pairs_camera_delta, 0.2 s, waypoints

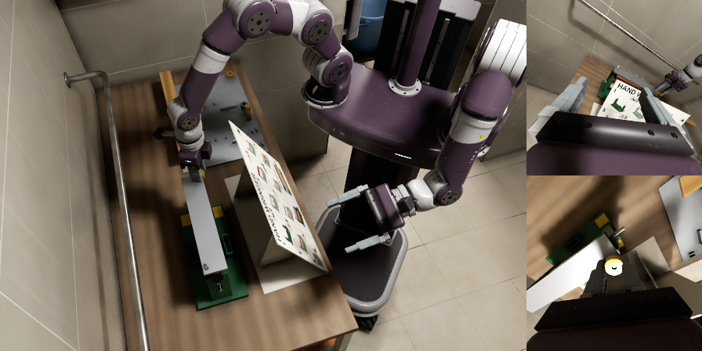R -176 -8 1200, 3 61 79, 12 -79 60, 29. L 168 108 948, -91 38 15, -33 -90 27, 94. Base. Camera 1170, -3 -60 -80

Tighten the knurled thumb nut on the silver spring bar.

R: position x=+0 y=-1 z=+1 rotation rx=+1.3 ry=+15.6 rz=+20.7 grip=-6 | L: position x=+0 y=+0 z=+0 rotation rx=-0.1 ry=+0.0 rz=+0.0 | base forward=+0 left=+0 turn_left=+0.0
